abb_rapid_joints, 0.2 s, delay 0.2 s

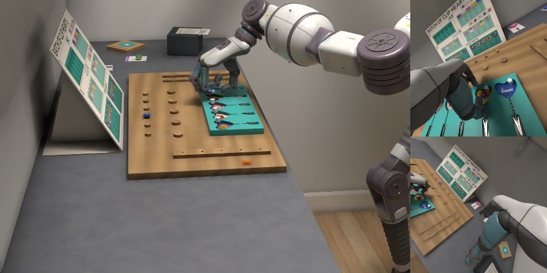R joints 26 143 -35 123 -22 7 153, 537 -547 283, 0 0 -100, 100 0 0, 119, tips 21 -14 152, 30 130 154, 6 130 155. L joints 92 12 -85 102 26 -87 80, 676 -206 47, 6 -1 -100, -99 13 -6, 20, tips 24 -30 133, 25 -86 135, 9 -54 92. Torso joints 441. Camera 1542 1374 696, -43 -81 -40, -88 47 0
T_ROB_R: MoveAbsJ [26.4,142.8,-34.9,123.0,-22.4,6.7,153.1], vmax, fine, tool0;
T_ROB_R: g_MoveTo 119.0;
T_ROB_R: Set_thumb [21.3,-13.5,151.9];
T_ROB_R: Set_index [30.0,129.6,153.6];
T_ROB_R: Set_middle [5.7,130.3,154.5];
T_ROB_L: MoveAbsJ [92.1,11.6,-85.3,101.5,26.3,-86.9,80.1], vmax, fine, tool0;
T_ROB_L: g_MoveTo 19.7;
T_ROB_L: Set_thumb [24.0,-29.9,133.0];
T_ROB_L: Set_index [25.2,-85.9,135.4];
T_ROB_L: Set_middle [8.9,-53.9,92.1];
Set_torso [440.9];

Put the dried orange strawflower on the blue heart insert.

T_ROB_L: MoveAbsJ [93.9,19.6,-83.4,106.0,29.6,-84.8,76.3], vmax, fine, tool0;
T_ROB_L: g_MoveTo 19.9;
T_ROB_L: Set_thumb [24.2,-30.3,133.0];
T_ROB_L: Set_index [25.0,-86.2,135.3];
